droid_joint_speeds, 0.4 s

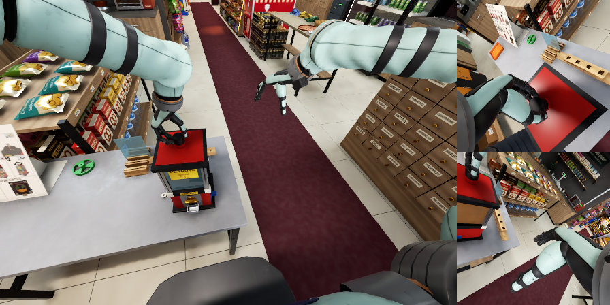R joints 101 83 -88 109 111 -58 36, 511 -233 381, 0 0 -100, 87 50 0, 81, tips 13 -10 103, 18 89 104, 3 90 105. L joints 133 29 -126 88 154 -81 164, 480 48 329, -5 -35 -93, -12 -93 36, 27, tips 13 -18 104, 18 -58 105, 3 -58 104. Torso joints 300. Base. Head -12 45. Camera 110 -19 666, 64 -14 -76, -21 -98 1

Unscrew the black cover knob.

[0.00, 0.00, 0.00, 0.00, 0.00, 0.00, 0.00, 0.00, 0.000, 0.000, 0.000, 0.000, 0.000, 0.000, 0.000, 0.000, 0.000, -0.03, 0.04, 0.06, 0.04, -0.14, 0.02, -0.20, 0.64, 0.000, 0.038, 0.008, 0.002, -0.020, 0.003, 0.000, -0.014, 0.004, 0.000, 0.000, 0.000, 0.000, 0.00, 0.00]
